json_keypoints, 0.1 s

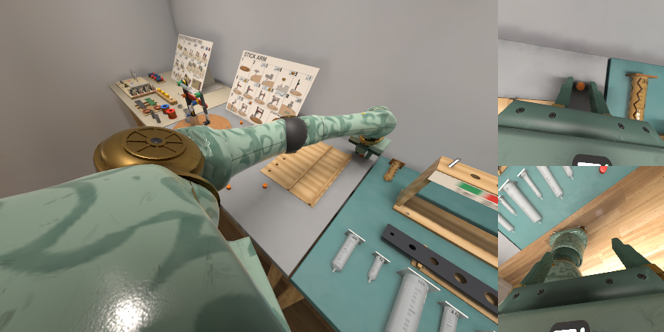R 346 -222 254, 0 0 -100, 0 -100 0, 110. L 779 343 18, 48 13 -87, 26 -97 0, 30. Base. Head 66 46. Camera 161 74 457, 28 64 -72, 91 -41 0
{"right": {"points": [346.9, -222.3, 373.7, 346.4, -157.3, 253.7, 346.5, -287.3, 253.7]}, "left": {"points": [721.2, 327.1, 121.5, 785.5, 318.9, 17.5, 772.4, 367.1, 17.6]}, "base": [0.0, 0.0, 0.000], "head": [1.151, 0.800]}

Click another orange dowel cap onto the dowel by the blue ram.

{"right": {"points": [346.7, -222.2, 373.8, 346.2, -157.2, 253.8, 346.3, -287.2, 253.8]}, "left": {"points": [720.4, 327.0, 120.7, 784.7, 318.9, 16.7, 771.6, 367.1, 16.8]}, "base": [0.1, 0.0, 0.000]}
